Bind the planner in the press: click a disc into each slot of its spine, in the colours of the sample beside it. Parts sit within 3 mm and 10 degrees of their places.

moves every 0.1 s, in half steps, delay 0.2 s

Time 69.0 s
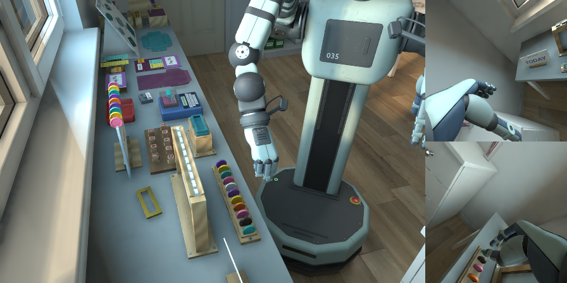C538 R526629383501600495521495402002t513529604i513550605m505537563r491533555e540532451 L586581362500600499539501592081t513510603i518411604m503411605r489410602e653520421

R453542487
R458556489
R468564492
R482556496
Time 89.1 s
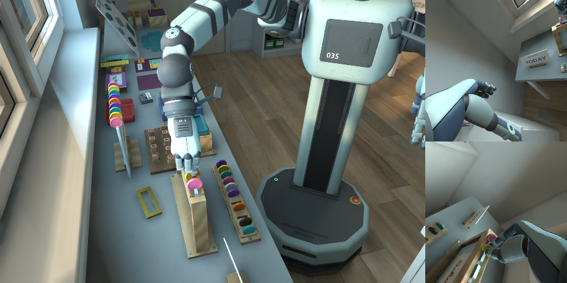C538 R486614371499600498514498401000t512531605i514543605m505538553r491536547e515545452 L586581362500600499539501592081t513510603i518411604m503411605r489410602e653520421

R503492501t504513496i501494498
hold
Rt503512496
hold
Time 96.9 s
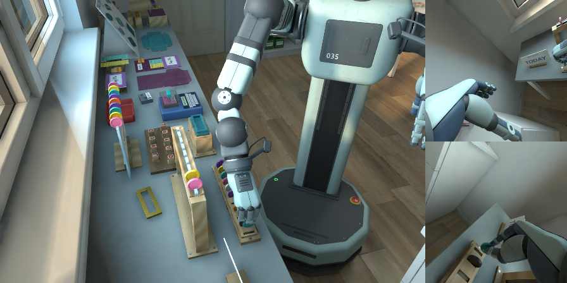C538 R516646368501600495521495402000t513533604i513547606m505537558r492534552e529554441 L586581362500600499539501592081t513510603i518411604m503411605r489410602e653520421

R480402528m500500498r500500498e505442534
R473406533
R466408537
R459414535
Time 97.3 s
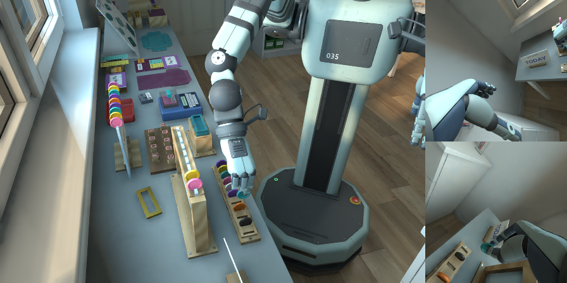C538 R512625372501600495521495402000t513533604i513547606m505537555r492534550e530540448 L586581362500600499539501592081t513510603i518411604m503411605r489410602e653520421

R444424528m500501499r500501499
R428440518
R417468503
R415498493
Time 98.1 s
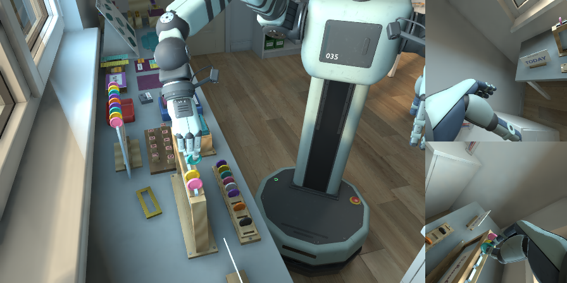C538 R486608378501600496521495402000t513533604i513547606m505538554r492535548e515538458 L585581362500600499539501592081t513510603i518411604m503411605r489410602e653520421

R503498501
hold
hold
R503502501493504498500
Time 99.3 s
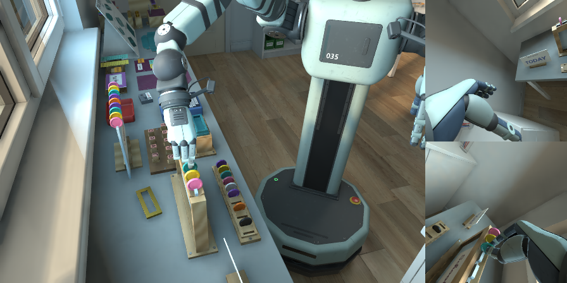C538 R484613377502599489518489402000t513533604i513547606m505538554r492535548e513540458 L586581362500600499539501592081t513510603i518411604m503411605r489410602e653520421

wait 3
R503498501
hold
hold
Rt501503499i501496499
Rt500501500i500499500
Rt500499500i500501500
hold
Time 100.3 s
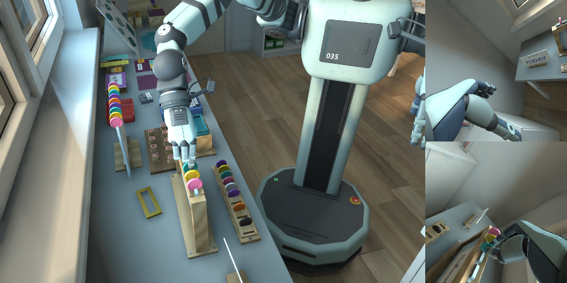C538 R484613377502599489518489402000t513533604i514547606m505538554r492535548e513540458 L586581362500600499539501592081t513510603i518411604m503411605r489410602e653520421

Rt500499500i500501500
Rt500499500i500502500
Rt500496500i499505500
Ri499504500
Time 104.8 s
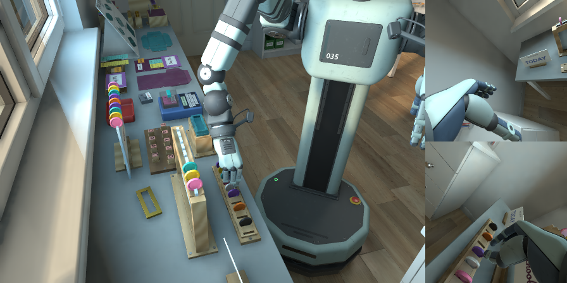C538 R509647396501600495521495402005t513526604i513551605m505537563r492534556e523543449 L586581362500600499539501592081t513510603i518411604m503411605r489410602e653520421

Rt500505499i500497499m500500499r500500499
Rt500499500i500501500m500500501r500500501
Rt500503499i500497499m500499500r499500500
R500500500t500499501i500503501m500500501r500500501
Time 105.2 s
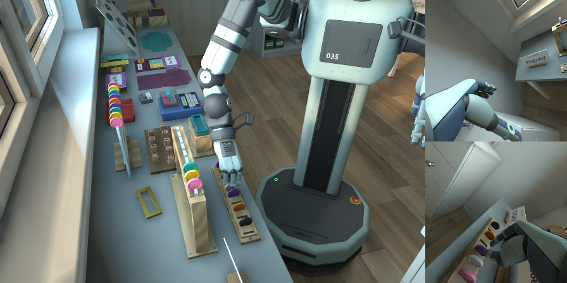C538 R509649397501600495521495402002t513528604i513548605m505537562r492534555e523544449 L586581362500600499539501592081t513510603i518411604m503411605r489410602e653520421

hold
hold
hold
hold
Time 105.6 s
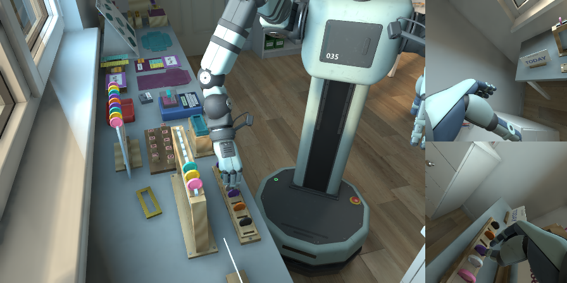C538 R509649396501600495521495402002t513529605i514550605m505537563r492534555e523544449 L586581362500600499539501592081t513510603i518411604m503411605r489410602e653520421

R503508501
R503520501
R503524501
R503522501t500502500i500499500
R501514502t500506500i500496500
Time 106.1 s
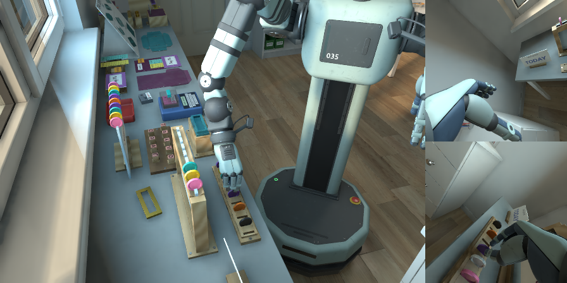C538 R509652396501600495521495402002t513529605i514550605m505537563r492534555e522545448 L586581362500600499539501592081t513510603i518411604m503411605r489410602e653520421

Ri500495500
Rt500505500i500495500
Rt500502499i500498499
Rt500506497i501494497m500500498r500500499
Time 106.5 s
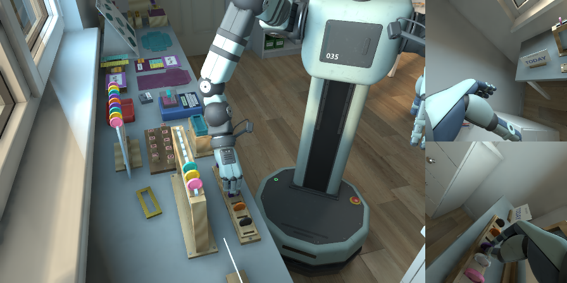C538 R509654396501600495521495402000t513532605i513548606m505537563r492534555e521548447 L586581362500600499539501592081t513510603i518411604m503411605r489410602e653520421

R503500501t500508497i501493497m500500497r500500497
R503496501i501493497
R501482502t501508498i501493498m500500497
R501460502m500500497r500500498e513476506
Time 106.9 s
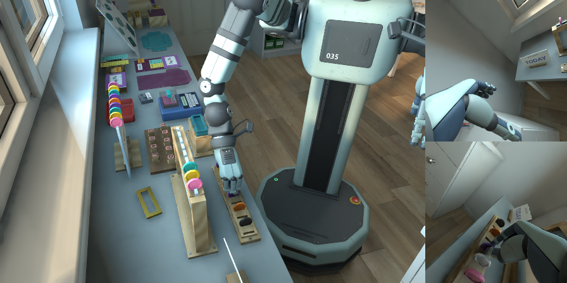C538 R509654396501600495521495402000t512533604i514547605m505537560r492534554e521548447 L586581362500600499539501592081t513510603i518411604m503411605r489410602e653520421

R498430501r500500498e520456516
R497406497
R493392492m500500497r500500498
R489388487
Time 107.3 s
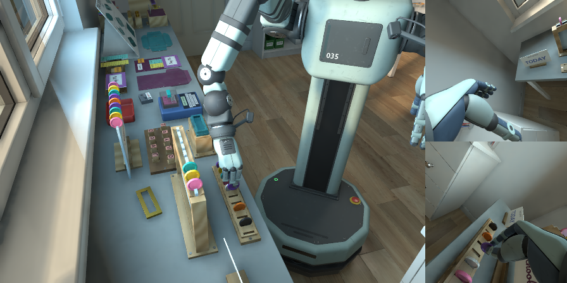C538 R509644396501600495521495402000t513534605i513547605m505537557r492534551e524542449 L586581362500600499539501592081t513510603i518411604m503411605r489410602e653520421

R483388481
R478392478r500501499
R461400473
R443414471
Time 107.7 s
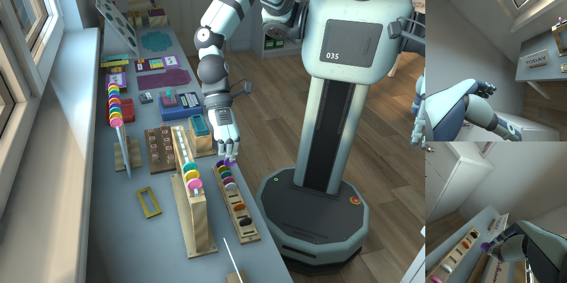C538 R506620392501600495521495402000t513534605i513547605m505537555r492534550e529529457 L586581362500600499539501592081t513510603i518411604m503411605r489410602e653520421

R424450469
R411486469
R425512477
R449520486
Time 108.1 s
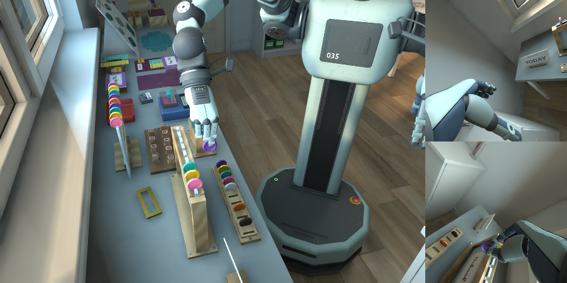C538 R492606386501600495521495402000t513534605i513547605m505537555r492535549e523528462 L586581362500600499539501592081t513510603i518411604m503411605r489410602e653520421

R477514495
hold
hold
hold
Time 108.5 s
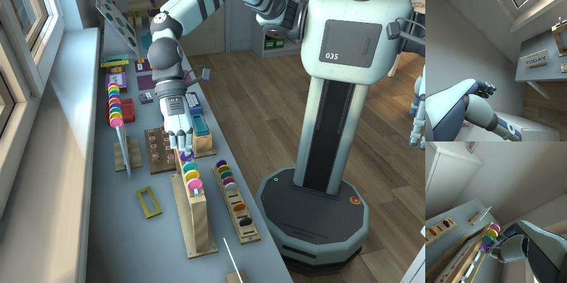C538 R482609383501600495520495402000t513534605i513547605m505537555r492535549e513537460 L585581362500600499539501592081t513510603i518411604m503411605r489410602e653520421

hold
hold
R501502504498502501500
R502504506496504499500
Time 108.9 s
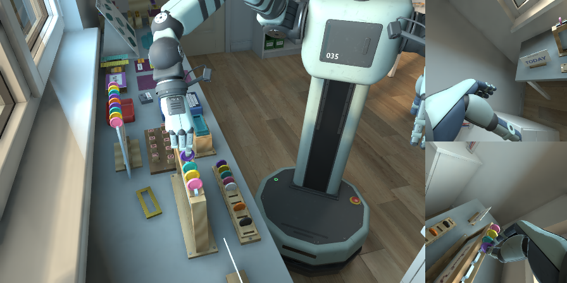C538 R482609383501600495520495402000t513534605i513547605m505537555r492535549e513537460 L586581362500600499539501592081t513510603i518411604m503411605r489410602e653520421

R501508504
R501512502
R501512502500502500500
R503510501
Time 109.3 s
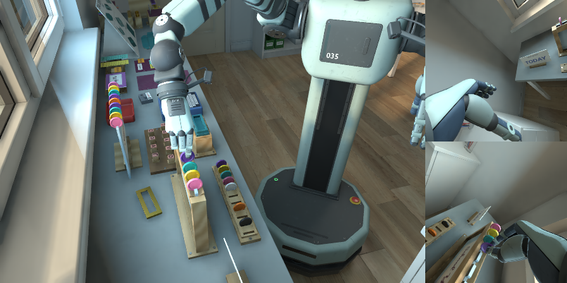C538 R482611383501600493519493402000t513534605i513547605m505537555r492535549e513537460 L586581362500600499539501592081t513510603i518411604m503411605r489410602e653520421

hold
hold
hold
hold
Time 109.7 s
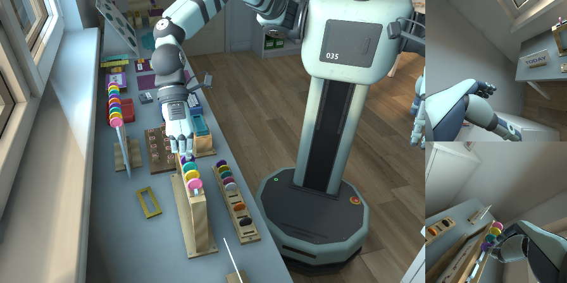C538 R483613383501600493518493402000t513534605i513547605m505537555r492535549e513537459 L586581362500600499539501592081t513510603i518411604m503411605r489410602e653520421

hold
hold
R503498503
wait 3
Rt501504499i501496499
Rt500499500i500499500
Ri500501500
Rt500499500
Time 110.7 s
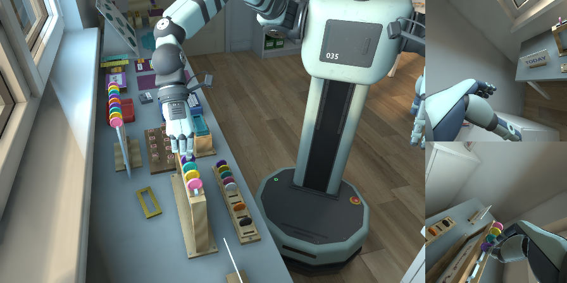C538 R483613383501600493518493402000t513533605i514547606m505537555r492535549e514537459 L586581362500600499539501592081t513510603i518411604m503411605r489410602e653520421

Ri500501500
Rt500499500i500502500
Rt500495500i499505500
Rm500499503r500499503
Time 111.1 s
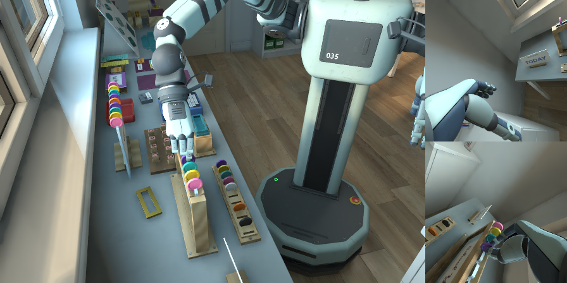C538 R483613383501600493518493402000t512532605i513548606m505537555r492535549e514537459 L586581362500600499539501592081t513510603i518411604m503411605r489410602e653520421

Ri499503500m500498504r500499505
Rm500500506
Ri500499500r500500504
Rm500501503
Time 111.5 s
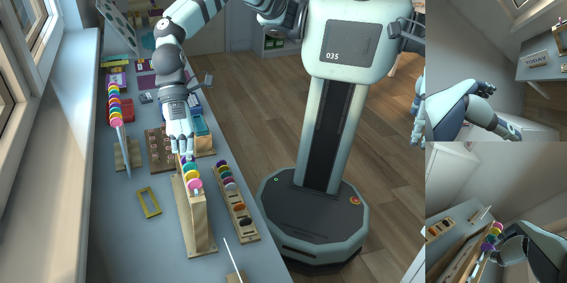C538 R483613383501600493518493402005t512527605i513553606m506536558r492534552e514537459 L586581362500600499539501592081t513510603i518411604m503411605r489410602e653520421

R501494502
R501486502m500500501
R502478499500498500500t500498500i500502500
R504476494t500494500i500506500
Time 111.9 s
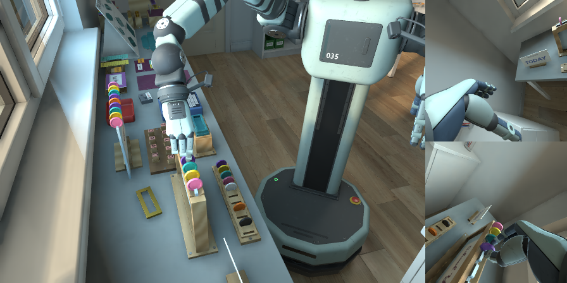C538 R483612383501600493518493402005t512527605i513552606m506536561r492534555e513537460 L586581362500600499539501592081t513510603i518411604m503411605r489410602e653520421

R508482487503496501500
R509494478503496501500
R509502478
hold
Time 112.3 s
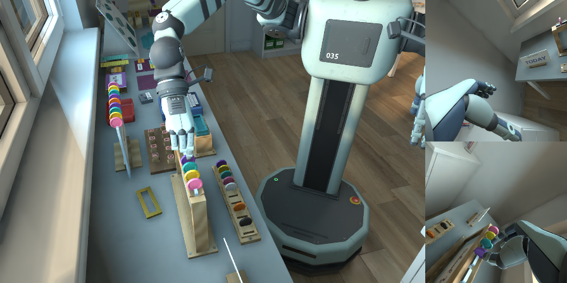C538 R483608381501600495520494402012t512522605i513557606m506537562r492534555e514537460 L586581362500600499539501592081t513510603i518411604m503411605r489410602e653520421

hold
hold
hold
hold
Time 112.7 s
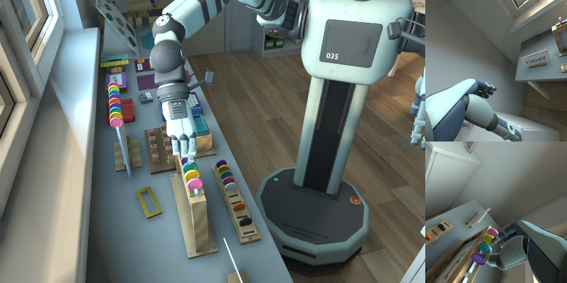C538 R484609379501600495520495402013t512521605i513558606m506537562r492534555e513539458 L586581362500600499539501592081t513510603i518411604m503411605r489410602e653520421

R499498504
R498500507
R500504506
R501506504
R503506501
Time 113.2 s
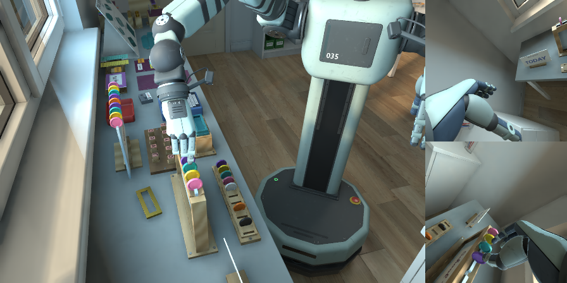C538 R484609379501600495520495402013t512521605i513558606m506537562r492534555e513539458 L586581362500600499539501592081t513510603i518411604m503411605r489410602e653520421

R504502499
R503500497
R502500499
R501506502
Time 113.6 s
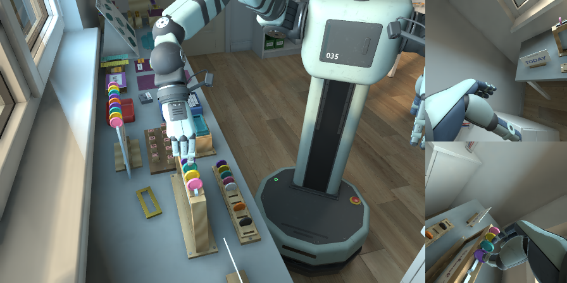C538 R484610379501600495520495402013t512521605i513558606m506537562r492534555e513539458 L586581362500600499539501592081t513510603i518411604m503411605r489410602e653520421

R500510506
R500508506
R501502504
hold
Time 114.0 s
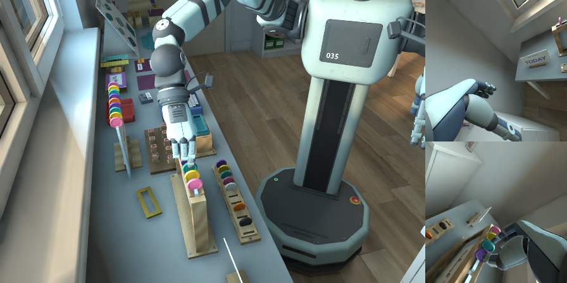C538 R483612379501600495520495402014t512521605i513558606m506537562r492534555e513540458 L586581362500600499539501592081t513510603i518411604m503411605r489410602e653520421

Ri500500499
hold
R503490501
R501480504t500503500i499499500
R501472510t501506499i500497500
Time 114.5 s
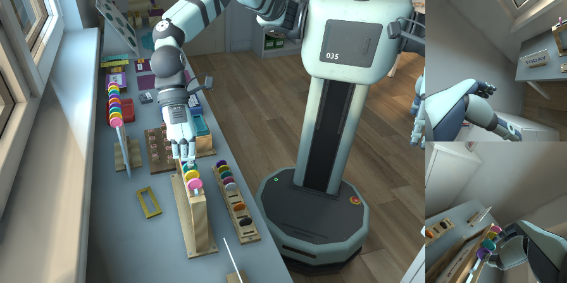C538 R483612380501600495520495402014t512521605i513558605m506537562r492534555e513540458 L586581362500600499539501592081t513510603i518411604m503411605r489410602e653520421

R500474517t500506500i500496501
R498482520i500496500
R498494520i500496500
R498498513t500505499i500495499
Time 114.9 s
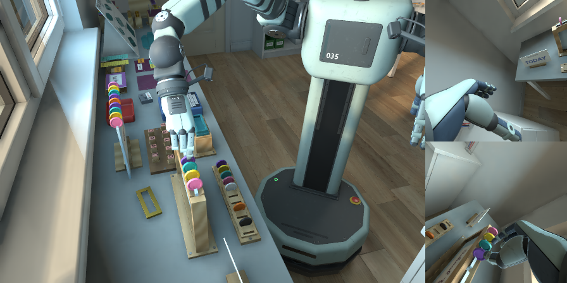C538 R483607382501600495520495402008t513526605i513556606m506537562r492534555e513537460 L586581362500600499539501592081t513510603i518411604m503411605r489410602e653520421

Rt500500499i500498500
Rt500499500
hold
R503500501
R504512499
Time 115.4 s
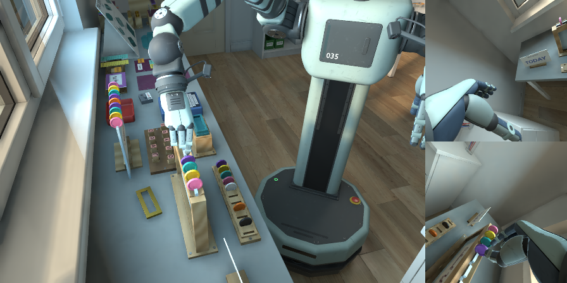C538 R483607384501600495520495402004t512527604i513552605m506537562r492534555e514536461 L586581362500600499539501592081t513510603i518411604m503411605r489410602e653520421

R504522494
R503526497
R502522499t500503500i500498500
R501514502t500506500i500495500
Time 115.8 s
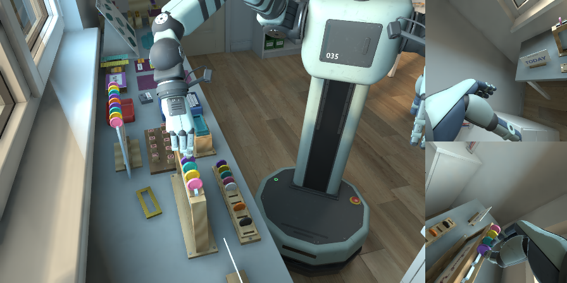C538 R483610383501600495520495402006t512526605i513552605m506537562r492534555e513537460 L586581362500600499539501592081t513510603i518411604m503411605r489410602e653520421

hold
R502498506t500506500i501495500
R503498508t500506500i501494500
R502498506t500502500i500496500
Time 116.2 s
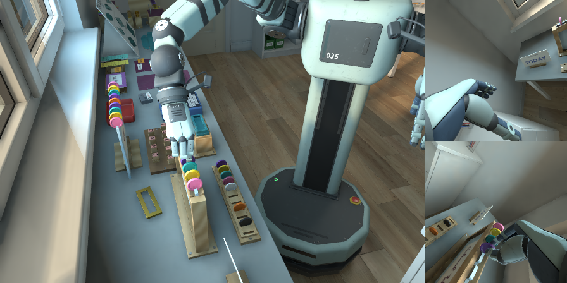C538 R483613383501600495520495402000t512531605i513548606m506537562r492534555e513539459 L586581362500600499539501592081t513510603i518411604m503411605r489410602e653520421

Rt501505498i501495498
Rt501507496i501492496m500500497r500500497
Rt501508497
Rt501511497i501491497
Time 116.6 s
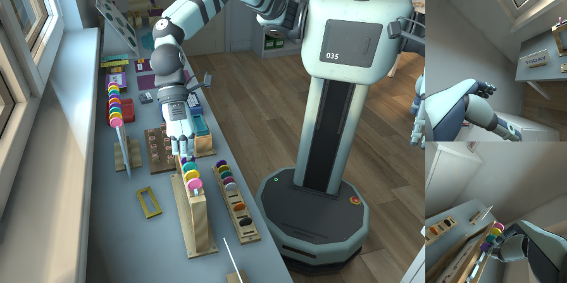C538 R483613383501600495520495402000t512532605i514546606m506537562r492534555e513538459 L586581362500600499539501592081t513510603i518411604m503411605r489410602e653520421

Rt501505499i501495499m500499500r500500501
Rt500499500i500500501m500500502r500500502
hold
Rt500498500i500500499
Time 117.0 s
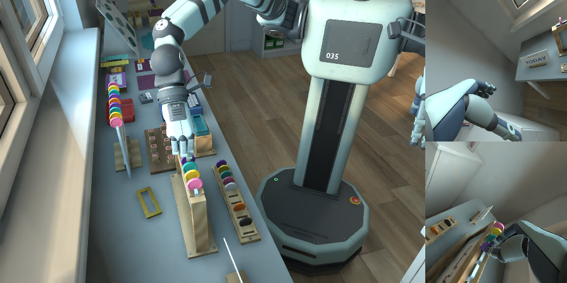C538 R483613383501600495520495402000t512533605i513547606m506536559r492534553e513538459 L586581362500600499539501592081t513510603i518411604m503411605r489410602e653520421

Ri500501499
Rt500499500i500502499
Rt500495500i499506500
Rt500496500m500500501
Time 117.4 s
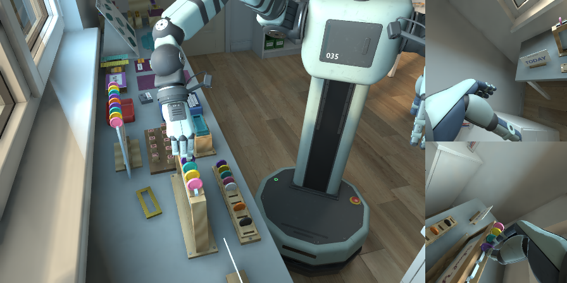C538 R483613383501600495520495402000t512530605i513547606m506537561r492534554e513538459 L586581362500600499539501592081t513510603i518411604m503411605r489410602e653520421

Ri499503500r500500501
Ri500501500
R501494502
R501484502
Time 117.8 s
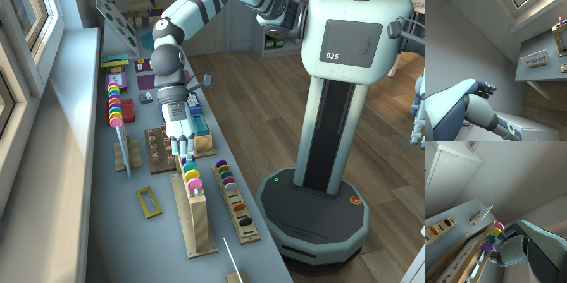C538 R483613383501600495520495402005t512527605i513552605m506537562r492534555e513538459 L586581362500600499539501592081t513510603i518411604m503411605r489410602e653520421

R502478499t501498500i500502500
R504476494t501494500i500506500
R508482487
R509494478
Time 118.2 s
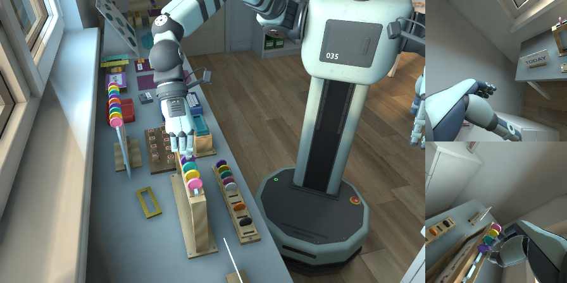C538 R483610383501600495520495402006t512526605i513553605m506537562r492534555e513537460 L586581362500600499539501592081t513510603i518411604m503411605r489410602e653520421

R508502480
hold
hold
hold
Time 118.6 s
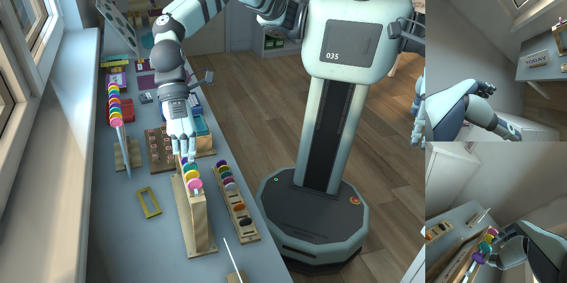C538 R484609379501600495520495402014t513521605i513558605m506537562r492534555e513539458 L586581362500600499539501592081t513510603i518411604m503411605r489410602e653520421

hold
R501504502
R501510502
R499514504
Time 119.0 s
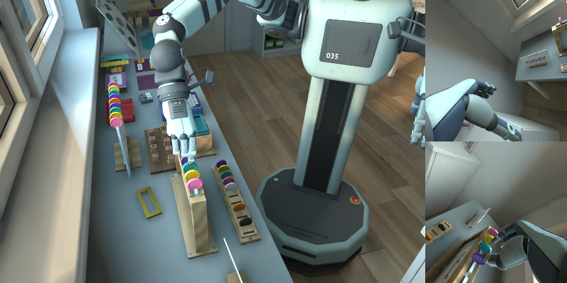C538 R484609379501600495520495402014t513521605i513558605m506537562r492534555e513539458 L586581362500600499539501592081t513510603i518411604m503411605r489410602e653520421

R499518509
R498520507
R499518504502500499500t500497500
Rt500495501
